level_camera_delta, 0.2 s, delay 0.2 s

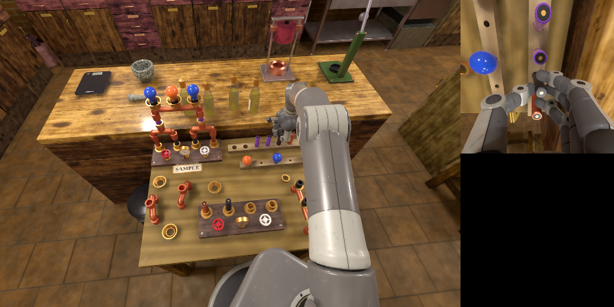R 262 822 681, -1 100 7, -10 -7 99, 17, tips 0 -15 173, 30 6 173, 0 25 179, -30 6 173. Base. Head 32 55. Camera 922, 0 82 57, 100 0 0

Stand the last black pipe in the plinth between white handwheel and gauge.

R500456499500500500485t500519492i500497500m500471490r500497500 B500500500 E499500
